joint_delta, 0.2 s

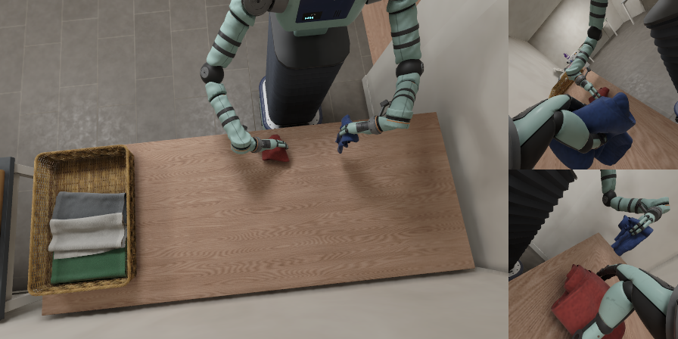R joints 34 44 -32 77 123 -81 -55, 472 -207 21, 1 20 -98, 4 98 20, 81, tips 13 -21 98, 18 99 98, 4 100 99. L joints 47 27 -22 90 111 -107 -12, 485 71 166, -1 -10 -100, 2 100 -10, 13, tips 13 -26 104, 18 -51 105, 4 -53 105. Torso joints 285. Base. Camera 792 -304 1186, -20 1 -98, 10 99 -1

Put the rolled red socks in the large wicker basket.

R500500502501506498499500t500503502i500495503m500496503 L500500500500500500500487t501489497i499507498m500504498 B500500500
